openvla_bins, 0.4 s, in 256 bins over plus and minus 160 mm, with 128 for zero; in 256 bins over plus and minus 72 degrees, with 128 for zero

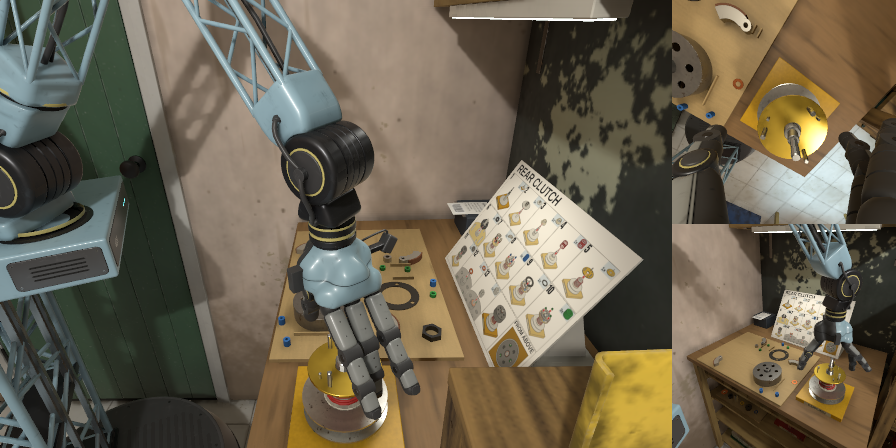R 5 174 591, 5 89 46, 51 37 -77, 152, tips 0 -90 176, 30 123 159, 0 87 178, -30 125 157. Camera 570, -4 -89 -46

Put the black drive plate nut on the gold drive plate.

130 118 126 128 129 128 209 128 138 128 128 128 128 128 117 128 128 128 128
